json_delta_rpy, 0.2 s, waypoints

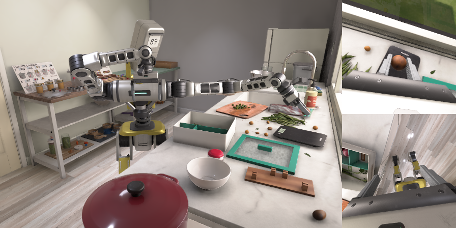R 276 39 215, 0 0 -100, 0 -100 0, 110. L 341 817 137, 38 62 -69, 85 -53 0, 37. Base. Camera 1363 49 504, -94 9 -33, 10 100 0

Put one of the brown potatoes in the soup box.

{"right": {"position": {"x": -0.3, "y": 0.1, "z": 0.2}}, "left": {"position": {"x": -3.2, "y": -56.4, "z": -2.3}, "rotation": {"roll": -3.8, "pitch": 2.4, "yaw": 0.4}, "grip": 0.31}}
